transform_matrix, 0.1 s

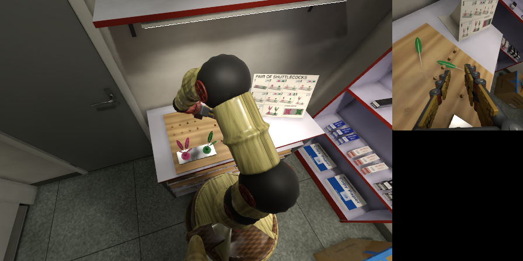R 506 -141 178, -1 -74 -67, -80 -40 46, 32. Camera 42 168 897, 49 -19 -85, -35 -94 0
matrix: 0.603 -0.797 -0.013 0.506 -0.540 -0.397 -0.742 -0.141 0.587 0.455 -0.670 0.178; gripper: 0.032

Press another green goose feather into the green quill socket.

matrix: 0.634 -0.761 -0.137 0.544 -0.665 -0.447 -0.598 -0.170 0.395 0.470 -0.789 0.155
